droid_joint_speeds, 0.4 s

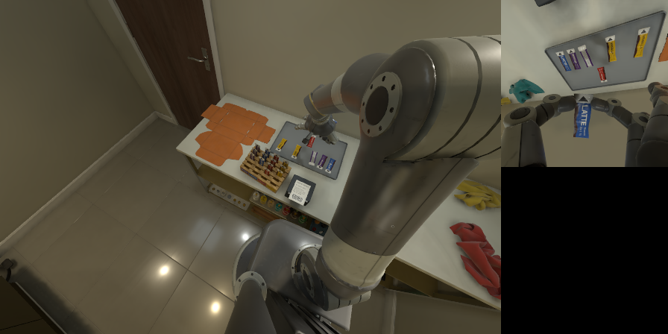R joints -36 17 -17 118 -41 37 -30, 598 101 1059, 40 -23 -89, 41 91 -5, 23, tips 0 -26 158, 30 113 165, 0 20 160, -30 114 166. Torso joints 806. Base. Camera 0 184 1658, 45 21 -87, 41 -91 0

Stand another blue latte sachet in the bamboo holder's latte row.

[-0.63, -0.15, -0.04, 0.38, -1.32, 0.22, -0.15, 0.87, 0.000, 0.000, 0.000, 0.000, 0.000, 0.000, 0.000, 0.000, 0.000, 0.000, 0.000, 0.000, 0.000, 0.000, 0.000, 0.000]
